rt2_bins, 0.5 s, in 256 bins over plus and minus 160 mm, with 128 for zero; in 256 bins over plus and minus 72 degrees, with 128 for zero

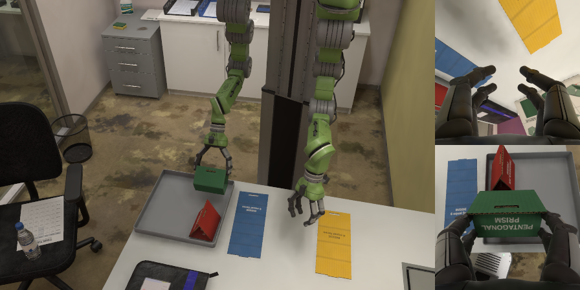R 406 -92 130, 53 19 -82, 34 -94 0, 113, tips 19 -65 147, 18 64 148, -18 64 147, -18 -65 148. L 467 323 168, 27 2 -96, 31 94 11, 40, tips 19 28 147, 18 -28 146, -18 -28 146, -18 28 147. Base. Camera 1363 602 1250, -63 -44 -64, -55 83 -2

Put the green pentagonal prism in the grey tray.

0 129 128 106 128 128 128 56 128 128 128 128 128 128 128 128 128 128 128 128 128 128 128 128 128 128 104 128 144 128 128 112 128 128 112 128 128 144 128 128 128 128
